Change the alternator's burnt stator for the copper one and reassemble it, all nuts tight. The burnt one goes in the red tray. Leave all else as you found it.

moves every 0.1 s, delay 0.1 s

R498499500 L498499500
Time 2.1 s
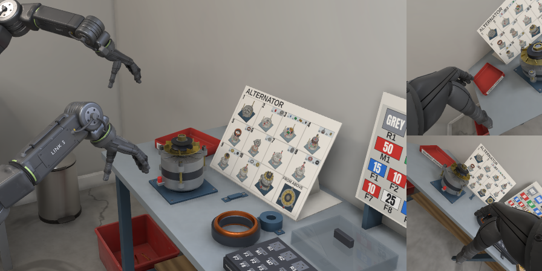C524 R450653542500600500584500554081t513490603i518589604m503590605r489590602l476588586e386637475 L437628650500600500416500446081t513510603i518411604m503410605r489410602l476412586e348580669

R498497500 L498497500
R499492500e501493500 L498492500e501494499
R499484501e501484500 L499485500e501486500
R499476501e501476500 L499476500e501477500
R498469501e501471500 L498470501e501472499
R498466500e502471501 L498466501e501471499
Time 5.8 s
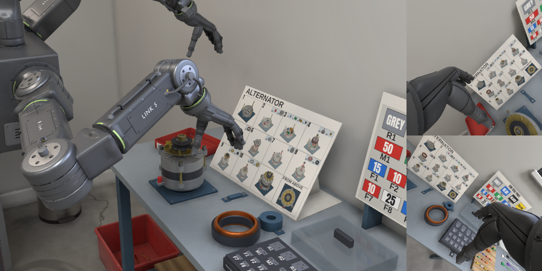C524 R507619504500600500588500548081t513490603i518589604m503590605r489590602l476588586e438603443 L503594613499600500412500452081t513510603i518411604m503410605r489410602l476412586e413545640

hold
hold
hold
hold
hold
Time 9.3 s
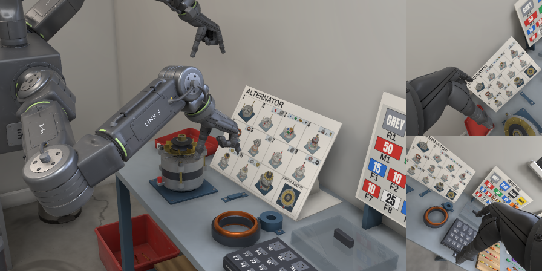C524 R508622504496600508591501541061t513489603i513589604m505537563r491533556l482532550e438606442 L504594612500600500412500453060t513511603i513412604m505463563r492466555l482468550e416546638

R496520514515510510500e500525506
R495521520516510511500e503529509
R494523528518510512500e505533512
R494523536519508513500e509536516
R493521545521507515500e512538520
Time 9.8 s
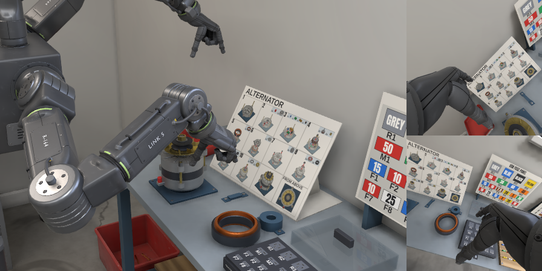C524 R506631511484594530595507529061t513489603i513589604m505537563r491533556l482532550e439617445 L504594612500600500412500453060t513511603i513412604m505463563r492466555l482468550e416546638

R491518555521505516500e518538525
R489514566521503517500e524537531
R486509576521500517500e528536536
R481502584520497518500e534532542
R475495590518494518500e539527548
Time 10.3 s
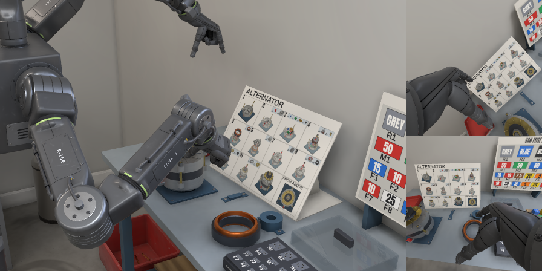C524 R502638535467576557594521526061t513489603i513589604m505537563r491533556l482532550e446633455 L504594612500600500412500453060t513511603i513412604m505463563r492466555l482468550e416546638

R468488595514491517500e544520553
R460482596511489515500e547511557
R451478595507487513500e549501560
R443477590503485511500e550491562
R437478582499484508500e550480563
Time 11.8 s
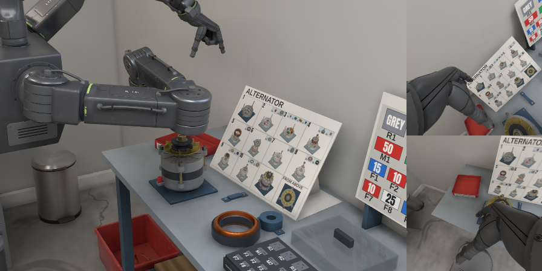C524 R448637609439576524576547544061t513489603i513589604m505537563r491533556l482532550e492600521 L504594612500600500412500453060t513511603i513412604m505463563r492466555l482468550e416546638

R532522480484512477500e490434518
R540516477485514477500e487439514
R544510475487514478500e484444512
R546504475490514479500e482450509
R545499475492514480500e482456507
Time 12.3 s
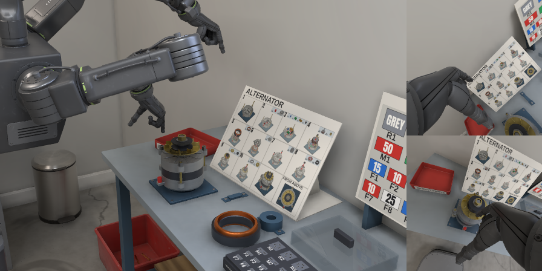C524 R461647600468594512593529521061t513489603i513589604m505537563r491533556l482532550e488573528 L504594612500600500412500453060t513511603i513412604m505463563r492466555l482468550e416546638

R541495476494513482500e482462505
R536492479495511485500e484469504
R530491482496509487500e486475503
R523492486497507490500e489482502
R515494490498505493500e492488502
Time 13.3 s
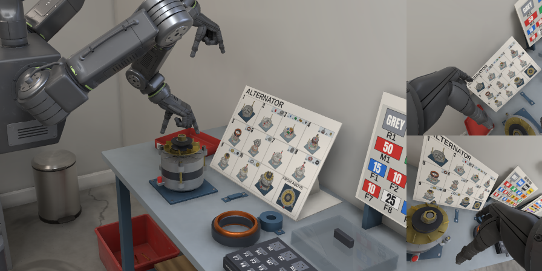C524 R484644588500600505600500498061t513489603i513589604m505537563r491533556l482532550e479554530 L504594612500600500412500453060t513511603i513412604m505463563r492466555l482468550e416546638

hold
hold
R497499500
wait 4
L498500499499500500500
L498503496496500501500
L498507489490499501500e503504502
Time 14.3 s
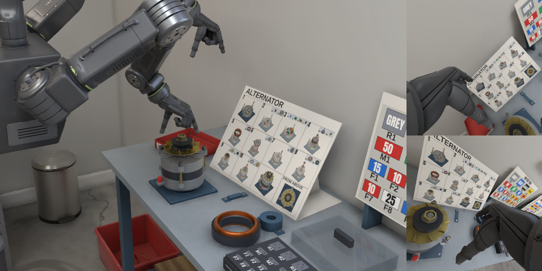C524 R483644588500600505600500498061t513489603i513589604m505537563r491533556l482532550e479554530 L504594612500600500412500453060t513511603i513412604m505463563r492466555l482468550e416546638

L497512481483498503500e505507504
L496515471474496504500e506510506
L495517462466494506500e507515509
L495515454457491508500e508519512
L495510449450487510500e509522514
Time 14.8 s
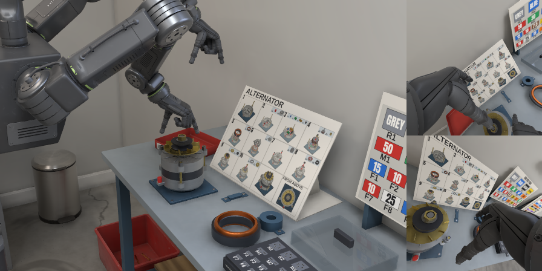C524 R483644588500600505600500498061t513489603i513589604m505537563r491533556l482532550e479554530 L503599603496596474414483452060t513511603i513412604m505463563r492466555l482468550e417548640

L496502446443483513500e510526517
L499492447437479517500e510530518
L505481452431474521500e509534519
L513471464427469526500e508537520
L522464480424465532500e507540520
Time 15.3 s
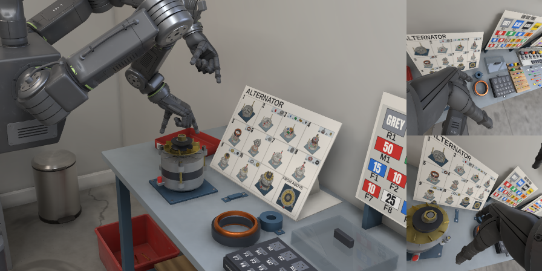C524 R483644588500600505600500498061t513489603i513589604m505537563r491533556l482532550e479554530 L503598579497547412433433467060t513511603i513412604m505463563r492466555l482468550e421558646

L531464500422461539500e506543521
L539471522420459545500e504544520
L546485543420457551500e502548520
L548506560421457556500e499549519
L545530572422458561500e499551517
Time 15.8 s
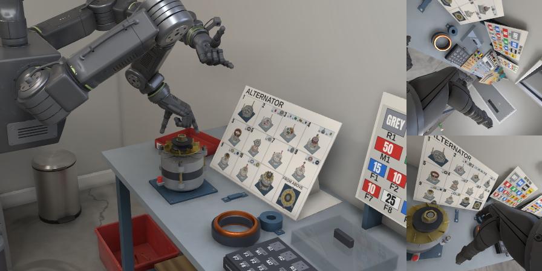C524 R483644588500600505600500498061t513489603i513589604m505537563r491533556l482532550e479554530 L517582579550457425482410539060t513511603i513412604m505463563r492466555l482468550e423574654

L536555575422460564500e496549515
L524577572424462567500
L508594561426465569500
L493602549431468569500e490544510
L484599540443468566500
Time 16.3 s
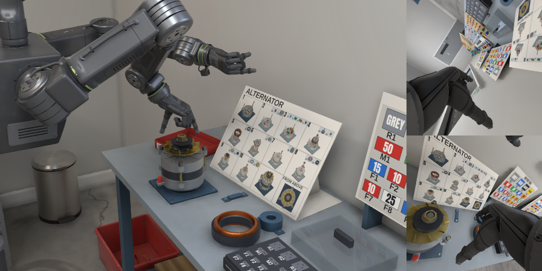C524 R483644588500600505600500498061t513489603i513589604m505537563r491533556l482532550e479554530 L534605611600499509491487599060t513511603i513412604m505463563r492466555l482468550e421593661

L479586535463472562500
L475567528479480558500
L470547519488488553500
L466530508490495548500e511491488
L463516500489500542500e513490488
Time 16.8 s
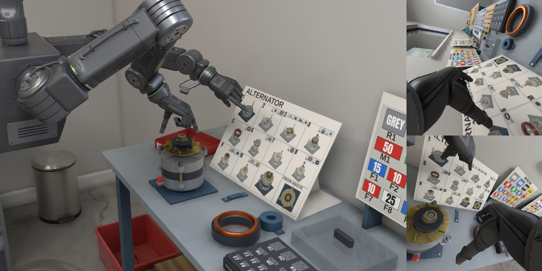C524 R483644588500600505600500498061t513489603i513589604m505537563r491533556l482532550e479554530 L525642626554582520448514585060t513511603i513412604m505463563r492466555l482468550e420600661

L464505495489504536500e511493488
L466497492488506530500e511495489
L471493491489506524500e510495490
L477492491491506518500e508496491
L483492493493505512500e505497494
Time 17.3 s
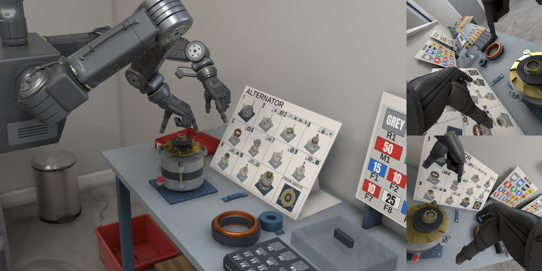C524 R483644588500600505600500498061t513489603i513589604m505537563r491533556l482532550e479554530 L509646625507600504448500586060t513511603i513412604m505463563r492466555l482468550e424597658

L489494495495503507500
hold
L497498499
L499498500500500501500
L499499500
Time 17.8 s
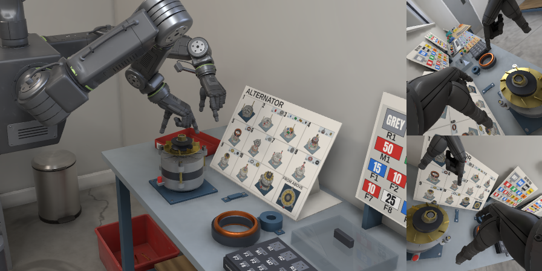C524 R483644588500600505600500498061t513489603i513589604m505537563r491533556l482532550e479554530 L505644623496600497452500588060t513511603i513412604m505463563r492466555l482468550e424596657

hold
hold
hold
L498499499
L497498498
hold
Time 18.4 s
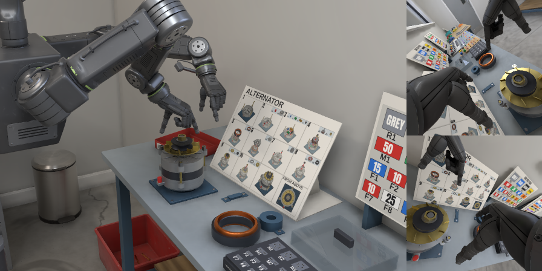C524 R483644588500600505600500498061t513489603i513589604m505537563r491533556l482532550e479554530 L505644623495600497452500588060t513511603i513412604m505463563r492466555l482468550e425596656

hold
hold
R499501499i500498501 L498501500i500501500
R499507500t500506501i500490499 L498506499t500494501i500506501
R499515500t500509500i500486493 L498515499t500491500i500511494
R499527501t500511495i500489491 L497527499t500489495i500510491
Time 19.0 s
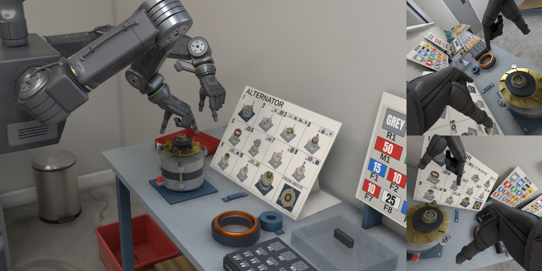C524 R483645588500600505600500498057t513491604i513585605m505537563r491533556l482532550e479554530 L504645623495600497452500588056t513509604i513417606m505463563r492466555l482468550e424596657

R499537503500500499500t500513488i500491488e508524522 L496538499t500487488i500507487
R499544505t500511488i501490493e509530526 L494544497t500489488i500507490
R499544507t500511491i501489496e511537522 L493544496t501489491i501510494
R499536507t501511496i501490499e512538513 L491536496t501489496i501510498
R499526507t501509499i501495500e509532508 L491526496t501491499i501505500
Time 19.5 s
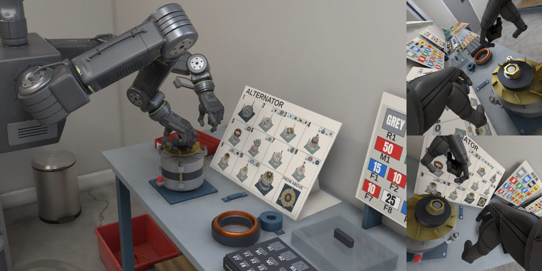C524 R484659590500600505600500498028t513510592i513564592m505537563r491533556l482532550e482564538 L503659622495600497452500588029t513490592i513434592m505463563r492466555l482468550e424604656

R499514504t500504500i500496500 L494514496t500496500i501505500
Ri500498500 L496506497i501504500
L498501499500500499500i500503500
Rt501503500 Lt500499500
Rt501502499i501497499m500500499r500500499 Li500501500
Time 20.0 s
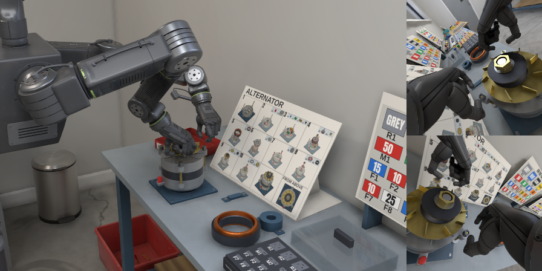C524 R483666592500600505600500498017t513518591i514558591m505537563r491533556l482532550e484572540 L501666621495600497452500588017t514482591i514442592m505463563r492466555l482468550e423608657

Rt501509497i502490496m500500498r500500498l501501499 Lt500494498i501507498m500500498r500500499l500499499
Rt500502499i500498499m501500500r500501500l501500500 Lt500498500i500501500m500500499r500501500l500499500
Rt500500501i499503502m500500501r500500501 Li500499500r500500501
R500499499m500500501r500500501l500500501 Lm500500501r500500501
hold
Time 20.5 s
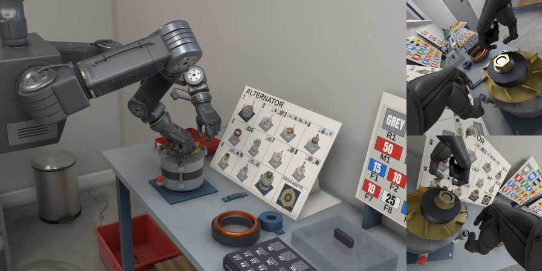C524 R484666592500600505600500498010t514523590i515554590m506537562r492534555l482533550e484572540 L501666621496600497452500588012t514478591i515444591m505464562r492467555l482467550e423608657

Ri500501500
hold
hold
R499503499500504500500 L498502499500504500500
R498506499500507500500 L498505498500508500500
R498511499500512501500 L498510498500512500500
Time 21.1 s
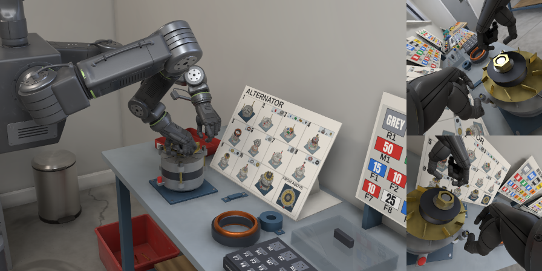C524 R484666592500600505600500496012t514522591i514557592m505537562r492534556l482533550e484572540 L501667621496600497454500589013t514479591i515443591m505464562r492466556l482467550e423608657

R498514499500514501500 L498513498500515500500
R499517499500513501500 L499517498500513500500
R499518499500509500500 L499517499500509500500
R499513499 L498513499
hold
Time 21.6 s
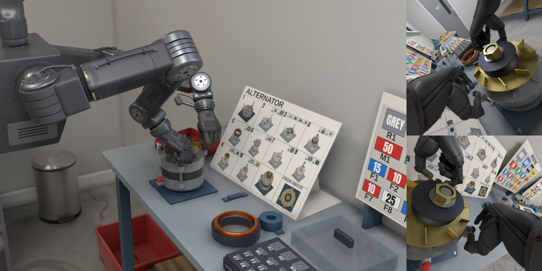C524 R484673592500600505598501480012t514522591i514557592m505537562r492534556l482533550e485579544 L501673621495600498469501595013t514479591i515443591m505464562r492466556l482467550e426612651

hold
R498500500t500503500i500497500 Lt501497499i500502500
Rt500505500i500495500 Lt501495499i500505500
hold
Ri501495500 Lt500497500i500505500
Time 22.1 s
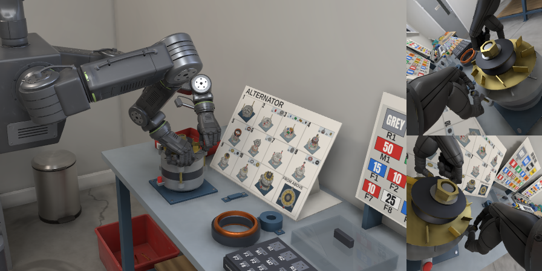C524 R483674592500600505598501479007t514525591i515554592m505536562r492534556l482533550e485580544 L501674621495600498470501595008t514476590i515446592m505464562r492466556l482467550e427613650

Ri501495500 Li501505500
Rt500501500i500495500 Lt500498500i501505500
Rt501503497i501495497r500500499 Lt500498500i500500499
Rt502516490i503484488m500500498r500500498l500500498 Lt500502500i500501499
Rt504525482i506477479m500500497r500500497 Lt501490495i502512493m500500499r500500498l501500499
Rt504527479i506475476l501500498 Lt503478486i505522484m500500497l501500498
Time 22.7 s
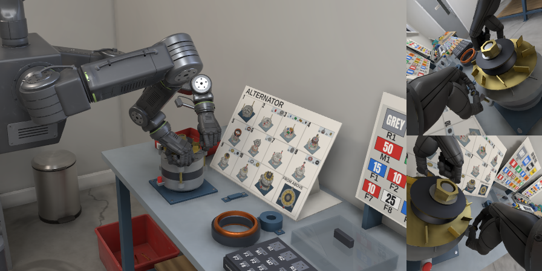C524 R483674592500600505598501479003t515528590i516549592m505537561r492534554l482533549e485580544 L501674621495600498470500595004t515474590i515449592m505464562r492466556l482467550e427613650

Rt505529478i507473475m500500497r500500498l501501498 Lt505472479i507526476r500500497
Ri507472474r500500498 Lm500500497l500500498
R499499500500500500500m500500497r500500498l500500498 Lt504471477i507527475m500500497r500500498l500500498
R500499499500496500500r500500498l500500498 L499500500500497500500r500500498
R500499499500493500500 L499500500500493500500i508528474m500500497r500500498l501500498
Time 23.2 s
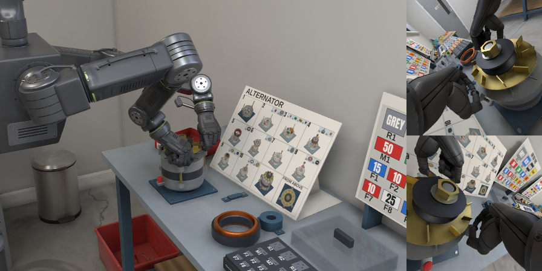C524 R483674592501600505598501479002t514529590i515551592m505537557r492534551l482534546e485580544 L501674621495600498469500595002t515471590i515450592m505464557r492466552l482467547e427613650

R500499500500490500500i508471472m500500498r500500498l500500498e501495496 L499500499501490500500
R500499500500489500500 L499500499501488500500t505473477m500500498r500500498l500500498
R500499500500488500500 L500500499500488500500m500500498r500500498
R500499500500488499500m500501498r500501499l500501499e504501491 L500499500500488500500e495495509
R500499501500488499500 L500500500500488500500m500499499r500499498l500499498
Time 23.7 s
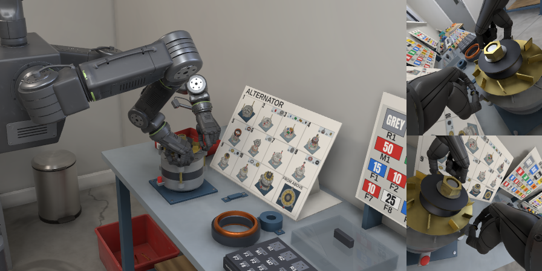C524 R483674592500600505600500494001t516530590i515551592m505537555r492533549l482534544e485579543 L501674621495600498456500590001t513471590i515450592m505463554r492467549l482467545e424613653

R500499501500488499500e505506489 L500500500501488500500
R500499501500488500500 L500500500501488500500
R500500501500488500500r500501499l500501499 L500500500501488500500
R500500502500488500500 L501500501500488500500m500499499r500499499l500499500
R500500502500488499500 L501500501500488500500
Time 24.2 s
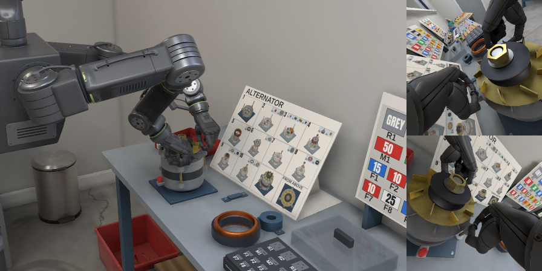C524 R483674591500600505599499511001t517530590i515551592m505538553r492535548l482535543e487580539 L501674621495600498441499581002t512470590i516450591m505463553r492466548l482466543e422610657

R500500502500488499500 L501500501500487500500
R500500502500487499500e504502489 L501500501501487501500
R500500502500487500500t501526478r499501499 L501500501501487501500
R500500502500487500500e506506483 L501500502501488501500
R500500502500487500500 L500500502501488500500
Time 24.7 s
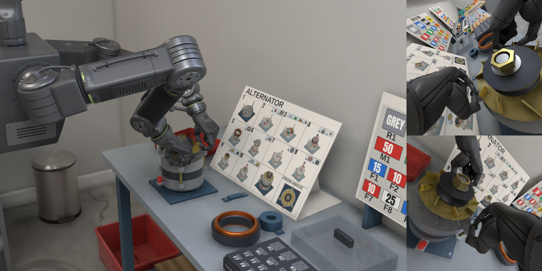C524 R483674591500600505596498528001t517530590i515551592m505538553r491536547l481535542e488580535 L501674621495600498428498569002t512470590i516450591m505462552r492465547l482465543e420608660

R500500502500487499500e505507484 L500500502501487500500
R500500502500487499500 L500500502501487500500
R499500502500488499500e504508484 L500500502501487500500e502485499
R499500502500488499500 L500500502501488501500
R499500502500488499500e504507485 L500500502501488501500
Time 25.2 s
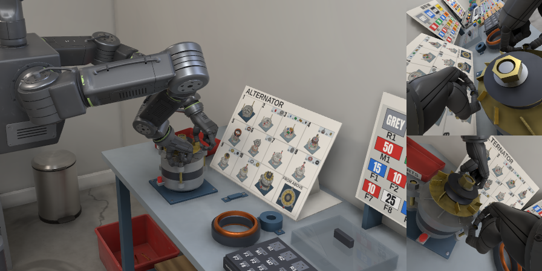C524 R483674592500600505589498545001t517530590i515551592m505538553r491536547l481536542e490582529 L501674621496600498417498556002t512470590i516450591m505462552r492465547l482465543e420604661

R499500502500487500500 L500500502501488501500
R499500501500488500500t502525479i508471471e503507484 L500500502500488500500
L500500502500491500500
Rt502521485i506475479 L499500501t505478483i505524483r500499500
R500500501500498500500t500508496i502489495e501505495 Lt502491496i502509496
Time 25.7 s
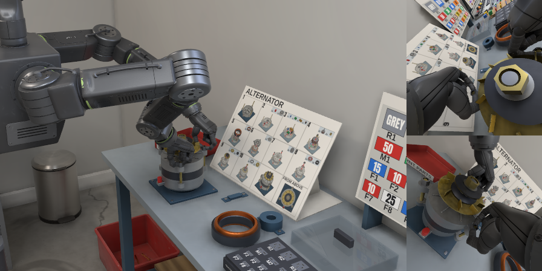C524 R483674592500600505582497558001t515531590i515551592m505538553r491536547l481536542e491584523 L501674621495600497409497542003t514471590i515450591m505462552r492465547l482465543e421598661

R500500500500502500500t500499500i500501500e502509493 L499500500500502500500t499500500i500499500r500501500
R499500500500516500500t500499500e502517501 L498500499500516500500t499501500r500501500
R499500499500533501500t500498500i499503500e500514517 L499500499499532500500t499502500i499497500
R499500500500546502500t500498500i499503500e496509534 L499500500498546499500t499502500i499497500
R498500500500551502500t500494500i499505500m500500501r500499501l500500501e491494547 L499499500497552499500t499507500i499494500m500501501r500500501l500501501
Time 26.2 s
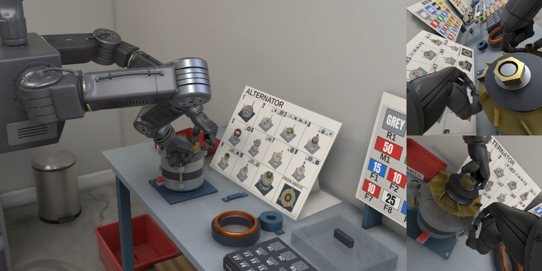C524 R484674592500600505592498540005t515528591i515553592m505538553r491536547l481536542e491588523 L501674621494600499419496559006t514473591i515448592m505462552r492465547l482465543e420601661

R498499500500541502500t500492501m500499505l501498502e490488542 L498499499497542498500t500508500m500501505r500502502l500500502
Rt500493500i500502499m500500505r500500504l500499503 Lt501505500i500497500m500502506r500501505l500501503
R499499499500510500500t500498499m500500505r500499503l501498505 L498499497499510499500t501500500m500501506r500501503
Rt500501499m500500505r500499506l500500503 Lm500500505r500500502l501502504
R499499499l500500502 L499499498i499500500r500500504l501501504
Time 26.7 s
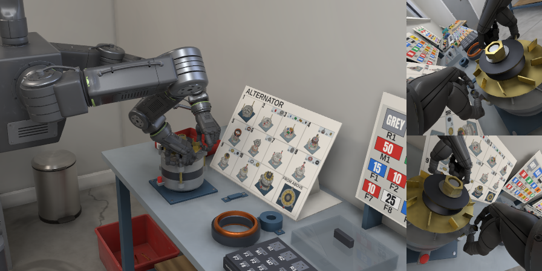C524 R483674592500600505600500498014t515520590i514557592m505537559r491535551l482533547e489586536 L501674621495600498452500588014t514479591i515442592m505464559r492467551l482466546e423611655

Rr500500504l500500501 Lm500500502r499499504l501501502
Rl500500501 Ll500500501
Rl501500501e498496504 L499500501r500500501l500500501
R497499503e495493511 L501500505500499499500
R491498511e492491520 L504499514
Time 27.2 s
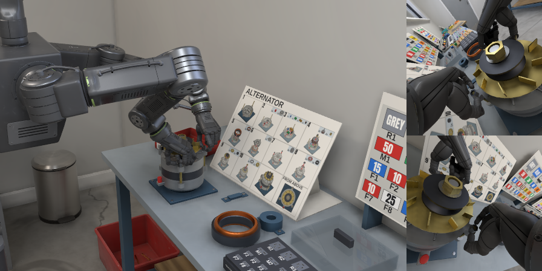C524 R483674592500600505600500498013t515521590i514557592m505537562r491534555l482534549e488586536 L501674621495600498453500588013t514478591i514442592m505464562r492466555l482467550e424611655

R493498516l500500501 L509498515
R507498513 L513498499
R519499500 L509499481
R519499478l500499501 L493499470
R505499467e506495477 L476499477
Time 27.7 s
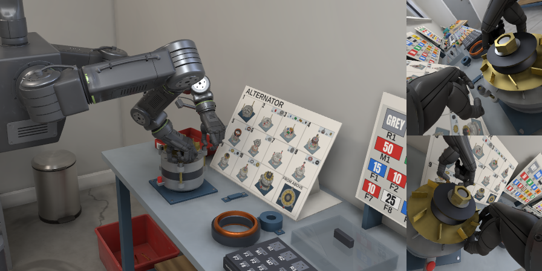C524 R486674596500600505600500498013t515521590i514557591m505537562r491534556l482534550e487583541 L505674621496600497452500588013t514478591i514442592m505464562r492466555l482467550e426612651

R484499473e502495490 L468499500
R474500489t494502499l501500500e496495510 L475500516t507499499
R478499513t493503499e491498526 L501498525
R494500528t498501500 L522499519t501500500
R516500526 L530500499
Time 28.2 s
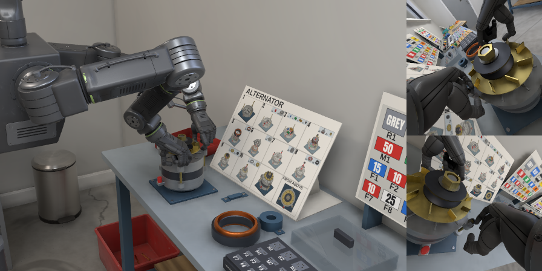C524 R480673590501600505600500497014t514521590i514560592m505537562r491534556l482533550e487581539 L498673622496600497452500588014t515479590i515441592m505464562r492466555l482467550e420611659

R526501510 L522501484i500504499
R520500484 L496500473e502496499
R503498468 L475498478i500501500e486492521
R481498472500500499500 L466497499
R472499487t494502499 L475498515t503498499
